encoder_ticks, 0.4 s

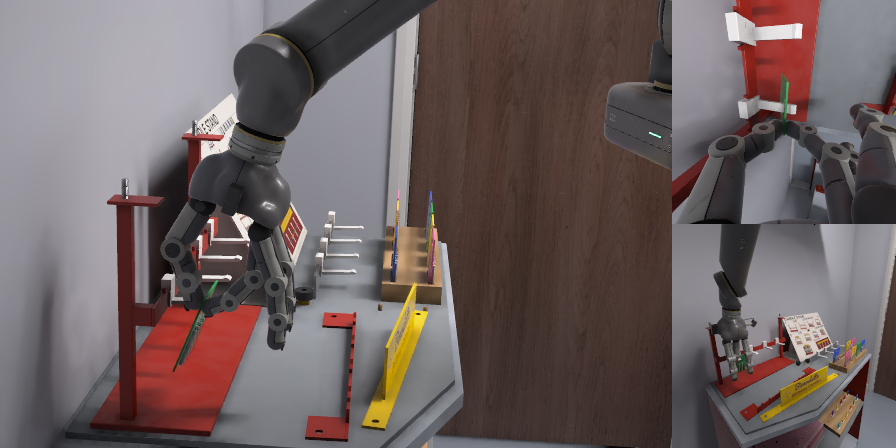R joints -46 62 -47 92 49 41 159, 718 130 158, 29 -6 -96, -92 25 -29, 0, tips 0 -12 175, 30 95 176, 0 9 177, -30 94 176. Torso joints 923. Base. Camera 775 1271 564, -17 -95 -27, -99 17 4
1520,2752,1514,3093,2610,2512,3858,0,0,-12,175,30,95,176,0,9,177,-30,94,176,923,0,0,2048

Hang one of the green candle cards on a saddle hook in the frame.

1536,2767,1514,3063,2607,2520,3861,0,0,-3,172,30,95,176,0,-4,172,-30,95,176,923,0,0,2048
